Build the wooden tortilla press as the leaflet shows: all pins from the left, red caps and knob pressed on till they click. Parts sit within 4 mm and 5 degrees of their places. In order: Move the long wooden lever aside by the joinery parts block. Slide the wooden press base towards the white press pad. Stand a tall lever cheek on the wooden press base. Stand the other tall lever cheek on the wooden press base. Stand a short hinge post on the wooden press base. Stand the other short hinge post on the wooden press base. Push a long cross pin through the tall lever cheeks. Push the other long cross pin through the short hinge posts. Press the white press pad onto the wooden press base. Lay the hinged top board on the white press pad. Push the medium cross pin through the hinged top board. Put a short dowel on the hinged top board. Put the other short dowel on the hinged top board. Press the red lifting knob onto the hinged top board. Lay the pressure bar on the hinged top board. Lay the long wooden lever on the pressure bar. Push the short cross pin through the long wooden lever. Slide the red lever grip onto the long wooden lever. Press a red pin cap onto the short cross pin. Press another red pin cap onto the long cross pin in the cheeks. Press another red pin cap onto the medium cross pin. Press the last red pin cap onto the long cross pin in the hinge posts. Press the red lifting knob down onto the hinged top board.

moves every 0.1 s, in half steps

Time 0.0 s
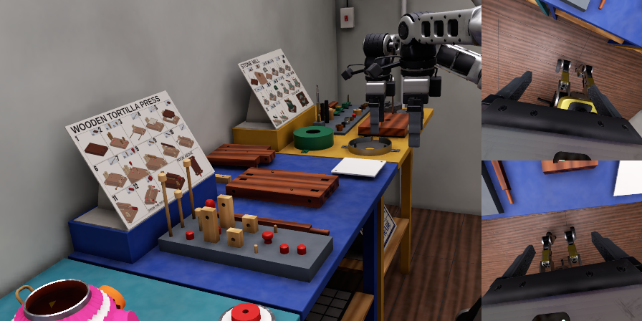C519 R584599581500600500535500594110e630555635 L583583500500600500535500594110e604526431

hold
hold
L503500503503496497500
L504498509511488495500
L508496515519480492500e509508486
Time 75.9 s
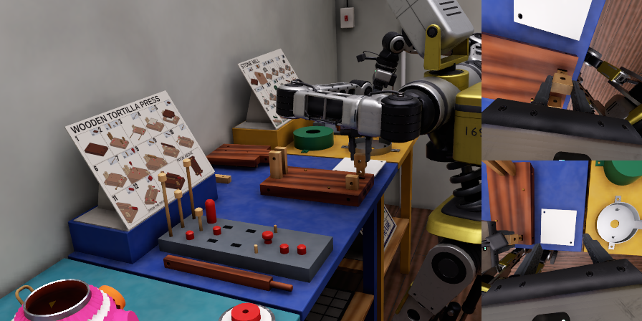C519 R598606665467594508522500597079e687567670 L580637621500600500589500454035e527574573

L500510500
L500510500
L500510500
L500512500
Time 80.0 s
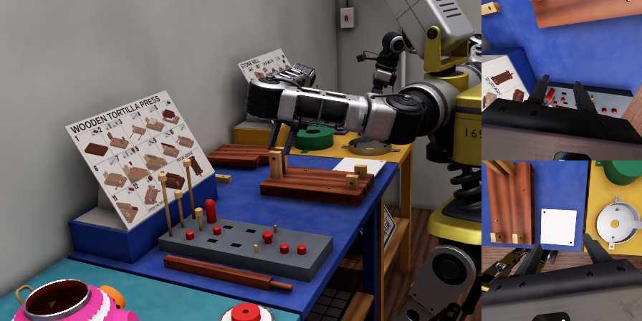C519 R598606665467594508522500597079e687567670 L515614593464593499564524427048e508561527

L380462452477538551500
L380460454475536551500
L382458454473534552500e505490443
L382458454469530551500e508490445
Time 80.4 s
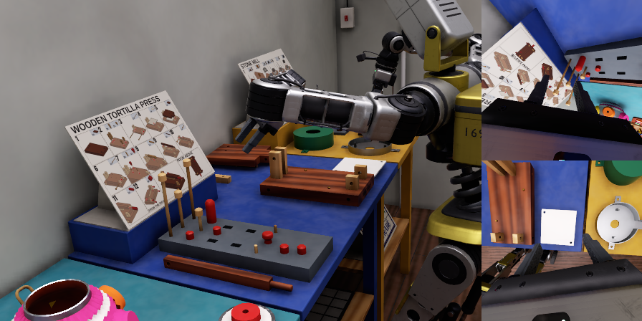C519 R598606665467594508522500597079e687567670 L490605583432574498532527409048e509559514

L382458454466528549500e508498447
L382462454464524549500e508506447
L387468457466520547500
L413490469475514535500
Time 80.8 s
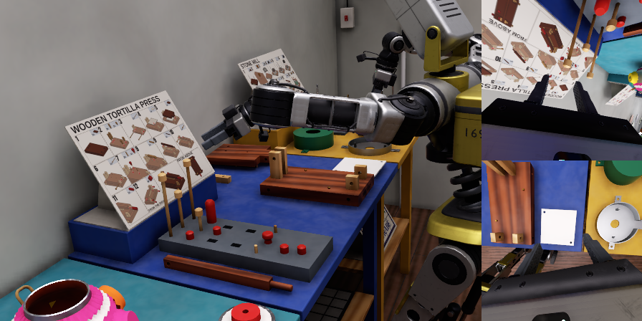C519 R598606665467594508522500597079e687567670 L463597572409542497507507400048e511560503

L443508485484508520500
L470512495
hold
hold
hold
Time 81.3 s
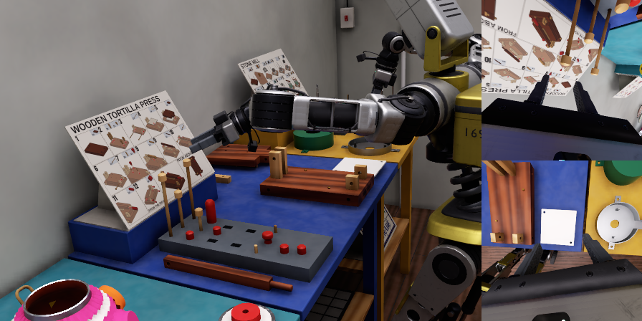C519 R598606665467594508522500597079e687567670 L457599571407537497504503400048e511562502

hold
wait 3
L492514500500502502500
L484530500
L477540499
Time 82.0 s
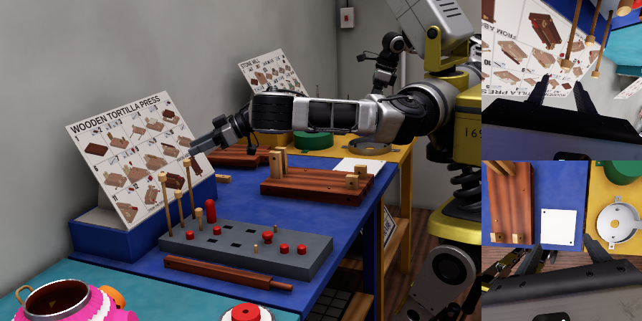C519 R598606665467594508522500597079e687567670 L455602571407536498503503400048e510564502

L475540500
L480532501
L485522499
L494512499
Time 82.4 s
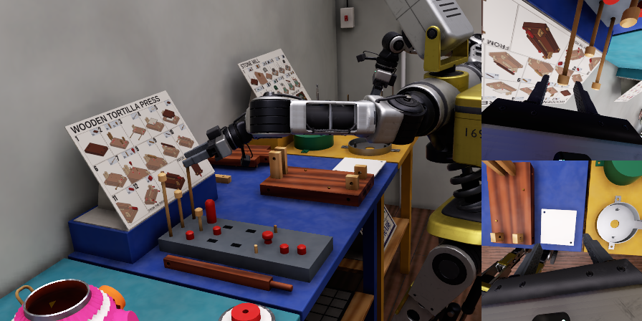C519 R598606665467594508522500597079e687567670 L451609571407536498503503400048e509566503

hold
L500500500
hold
L500500500502500500460
L500500500502500500460
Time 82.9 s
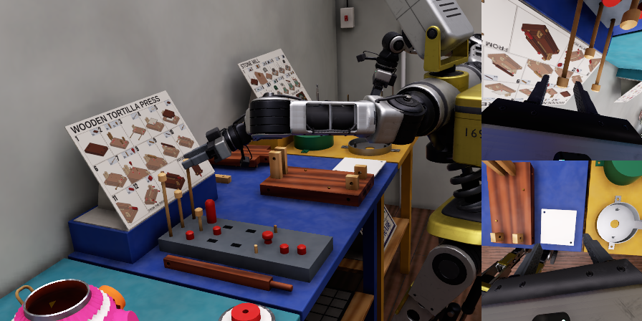C519 R598606665467594508522500597079e687567670 L451609571407536499503504400044e509566503

L500500500500500500460
L500500500500500500480
hold
hold
L500478500
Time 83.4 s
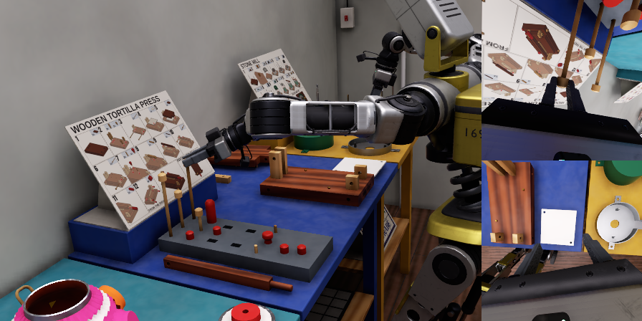C519 R598606665467594508522500597079e687567670 L451609571407537499503504400020e509566503

L501454498
L501444498
L503446497
L512450499505500497500
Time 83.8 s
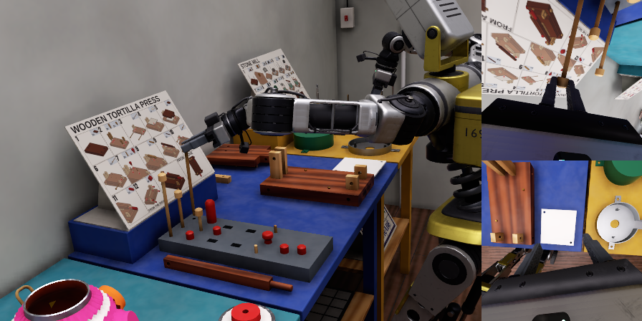C519 R598606665467594508522500597079e687567670 L452597570407537499503505400020e510564501

L529456499516498488500
L557486499531496474500
L576520501546494460500
L570554502551490455500
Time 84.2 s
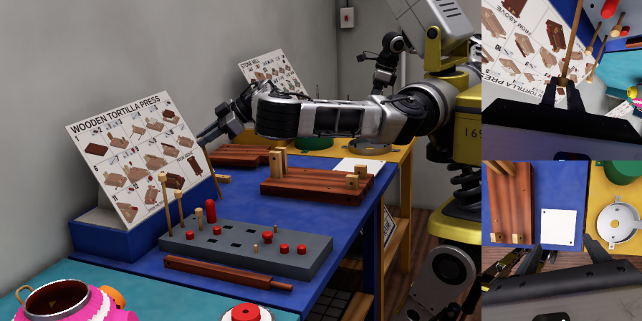C519 R598606665467594508522500597079e687567670 L464597570417555508510529405020e513564495

L552578504550488451500
L538598505550486449500
L530606505547484448500e512530464
L526608504545482448500e512524473
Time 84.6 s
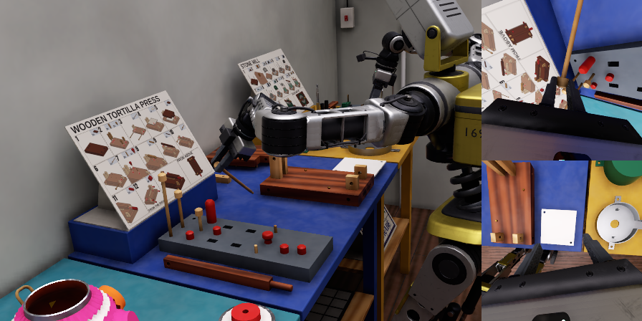C519 R598605665467594508522500597079e687567670 L472618571440577524536552423020e515570488

L526608506543482447500
L526608506540482443500
L526606504538480444500
L526608506532480445500
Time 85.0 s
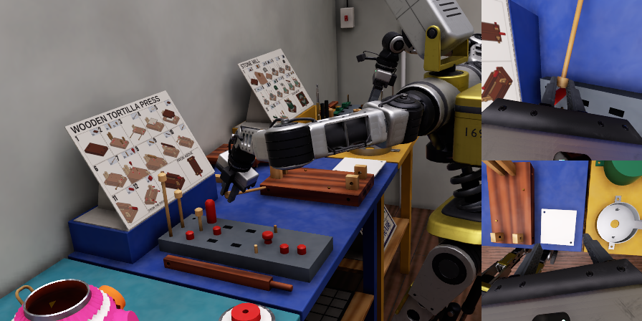C519 R598606665467594508522500597079e687567670 L478641572469586541568550446020e517576483

L527604508527482448500
L518582508518488465500
L510556508510494483500
L505530505503498493500
